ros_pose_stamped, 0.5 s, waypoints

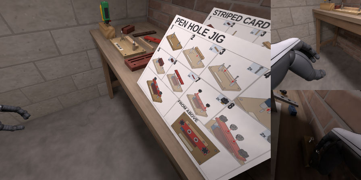R 623 -560 882, 13 15 -98, 97 -21 10, 0, tips 18 36 106, 19 52 108, 7 44 65. L 449 428 827, 16 -62 -77, -97 -24 0, 34, tips 15 -22 124, 21 -71 125, 4 -72 125. Base. Head 0 45. Camera 207 0 1235, 71 0 -70, 0 -100 0
right_pose: {position: {x: 0.6231, y: -0.5603, z: 0.8823}, orientation: {x: -0.773, y: -0.627, z: -0.098, w: 0.015}}
right_gripper: {position: 0.0000}
right_thumb: {thumb_x: 0.0177, thumb_y: 0.0361, thumb_z: 0.1057}
right_index: {index_x: 0.0191, index_y: 0.0517, index_z: 0.1077}
right_middle: {middle_x: 0.0069, middle_y: 0.0440, middle_z: 0.0649}
left_pose: {position: {x: 0.4485, y: 0.4283, z: 0.8270}, orientation: {x: 0.742, y: -0.579, z: 0.267, w: 0.207}}
left_gripper: {position: 0.0345}
left_thumb: {thumb_x: 0.0148, thumb_y: -0.0221, thumb_z: 0.1243}
left_index: {index_x: 0.0210, index_y: -0.0714, index_z: 0.1253}
left_middle: {middle_x: 0.0038, middle_y: -0.0717, middle_z: 0.1254}
base: {forward: 0.0000, left: 0.0000, turn_left: 0.000}
head: {pan: 0.002, tilt: 0.781}

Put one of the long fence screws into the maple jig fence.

right_pose: {position: {x: 0.5301, y: -0.6015, z: 0.9620}, orientation: {x: -0.632, y: -0.773, z: -0.042, w: -0.029}}
right_gripper: {position: 0.0005}
right_thumb: {thumb_x: 0.0183, thumb_y: 0.0399, thumb_z: 0.1040}
right_index: {index_x: 0.0200, index_y: 0.0486, index_z: 0.1057}
right_middle: {middle_x: 0.0068, middle_y: 0.0441, middle_z: 0.0648}
left_pose: {position: {x: 0.4485, y: 0.4283, z: 0.8329}, orientation: {x: 0.742, y: -0.579, z: 0.267, w: 0.207}}
left_gripper: {position: 0.0344}
left_thumb: {thumb_x: 0.0150, thumb_y: -0.0214, thumb_z: 0.1243}
left_index: {index_x: 0.0209, index_y: -0.0714, index_z: 0.1253}
left_middle: {middle_x: 0.0038, middle_y: -0.0723, middle_z: 0.1257}
base: {forward: 0.0002, left: 0.0001, turn_left: 0.000}
